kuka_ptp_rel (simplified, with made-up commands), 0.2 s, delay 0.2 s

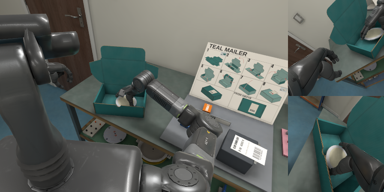R joints 71 26 -61 92 60 -71 9, 559 -32 831, -2 -2 -100, 68 73 -3, 96, tips 16 9 128, 25 131 110, 1 126 119, -10 40 66, -21 40 59. L joints 69 61 -44 110 70 -67 16, 546 260 952, 16 -8 -98, -89 42 -18, 32, tips 15 -23 125, 24 -70 125, 6 -70 126, -10 -40 66, -21 -39 59. Torso joints 206. Base. Camera -83 -154 1441, 76 5 -65, 8 -100 3

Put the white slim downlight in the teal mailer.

R: PTP_REL {A1 -0.13, A2 0.03, A3 -0.01, A4 -0.10, A5 -0.02, A6 0.14, A7 -0.12}
R: GRIP(89.6)
L: PTP_REL {A1 0.04, A2 -0.09, A3 -0.03, A4 -0.11, A5 -0.03, A6 -0.03, A7 -0.04}
L: GRIP(31.9)
